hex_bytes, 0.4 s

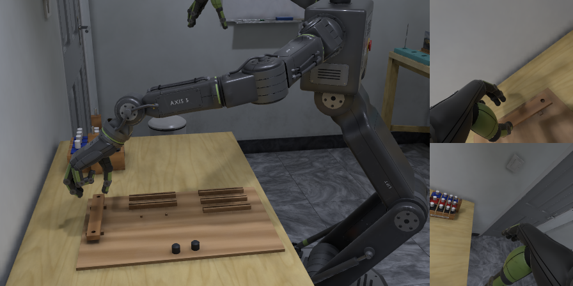R -24 226 1587, 0 100 0, -93 0 36, 96, tips 15 -12 123, 21 106 124, 4 106 125, -13 107 122, -28 104 102. L -284 517 1006, 0 100 1, 99 0 15, 41, tips 15 -19 124, 24 -75 125, 6 -75 126, -10 -40 66, -22 -40 59. Base. Camera 611, 0 37 93, 100 0 0

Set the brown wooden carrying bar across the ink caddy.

8008008008008008000008008008008008008008008008008008008008008008007F98019B97F58097E5927800800800800800800800800800800800800800800800800800800
